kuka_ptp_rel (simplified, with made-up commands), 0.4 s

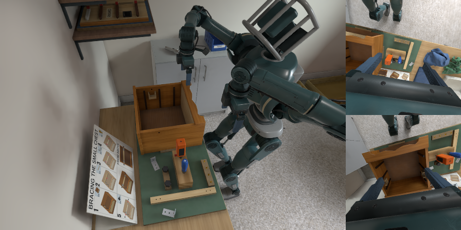R joints 121 23 -93 94 -61 97 -109, 412 -59 1217, 0 0 -100, 0 100 0, 110. L joints -9 126 42 115 -45 97 -135, 314 272 1261, 0 0 -100, 0 100 0, 110. Torso joints 452. Base. Camera 609 747 1850, -11 -66 -75, -99 17 0

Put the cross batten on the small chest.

R: PTP_REL {A1 0.06, A2 0.00, A3 0.03, A4 0.10, A5 0.03, A6 0.00, A7 0.10}
L: PTP_REL {A1 0.12, A2 -0.10, A3 -0.01, A4 0.09, A5 0.00, A6 0.06, A7 0.04}
SET_base({forward 46.5, left -61.4, turn_left 0.45})
